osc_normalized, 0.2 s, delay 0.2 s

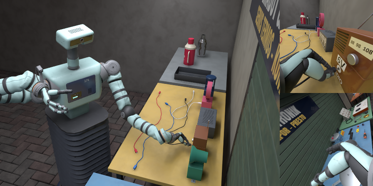R 455 -254 530, 63 77 -12, 72 -63 -28, 81, tips 13 -10 103, 18 89 104, 3 90 105. L 601 382 42, 64 44 -63, 56 -83 0, 2, tips 14 -27 104, 13 -47 105, 6 -38 53. Base. Camera 1264 -604 1033, -65 58 -49, 67 75 1

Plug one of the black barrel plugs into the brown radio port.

[-0.003, -0.001, 0.001, 0.000, 0.000, 0.000, -1.00, 0.000, 0.000, 0.000, 0.000, 0.000, 0.000, 0.000, 0.000, 0.000, 0.016, 0.003, 0.002, 0.000, 0.000, 0.000, 1.00, 0.000, 0.000, 0.000, 0.000, 0.000, 0.000, 0.000, 0.000, 0.000, 0.000, 0.000, 0.000]
